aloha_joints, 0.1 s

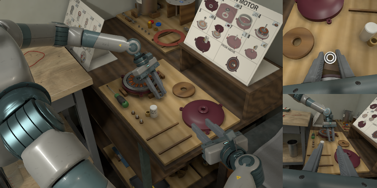R joints 23 57 -32 99 -49 55 -80, 563 -233 252, 20 95 -26, 98 -20 0, 40. L joints 52 39 -72 77 -90 50 -50, 678 180 40, 16 -55 -82, -96 -29 0, 34. Torso joints 841. Base. Camera 50 -782 1055, 36 66 -66, 84 -54 -8
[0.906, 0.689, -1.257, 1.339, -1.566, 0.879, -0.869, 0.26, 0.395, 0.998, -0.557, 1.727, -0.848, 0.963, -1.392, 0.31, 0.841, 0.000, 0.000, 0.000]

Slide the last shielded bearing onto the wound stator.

[0.937, 0.754, -1.256, 1.453, -1.611, 0.883, -0.717, 0.01, 0.394, 0.999, -0.557, 1.728, -0.848, 0.962, -1.392, 0.31, 0.841, 0.000, 0.000, 0.000]
